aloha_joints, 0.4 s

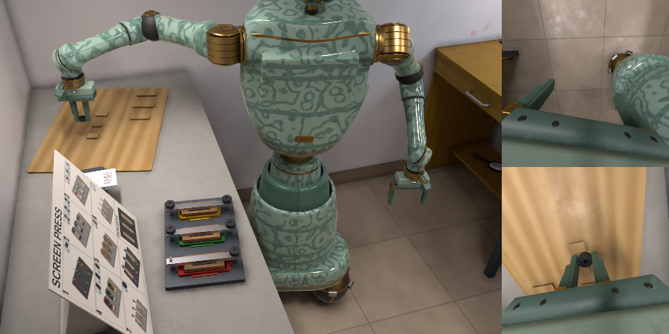R joints 106 136 -99 88 118 -101 -18, 52 -713 885, 0 -1 -100, 2 -100 1, 24. L joints -41 27 5 97 43 -54 13, 83 406 528, 1 0 -100, 0 -100 0, 110. Torso joints 267. Base. Camera 1432 -195 1744, -79 2 -61, 2 100 0
[-0.713, 0.476, 0.086, 1.696, 0.751, -0.951, 0.226, 1.00, 1.844, 2.375, -1.727, 1.528, 2.053, -1.766, -0.309, 0.22, 0.267, 0.000, 0.000, 0.000]

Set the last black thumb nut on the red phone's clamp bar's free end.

[-0.716, 0.477, 0.088, 1.700, 0.751, -0.953, 0.227, 1.00, 1.814, 2.355, -1.711, 1.918, 2.070, -1.800, -0.327, 0.16, 0.266, 0.000, 0.000, 0.000]
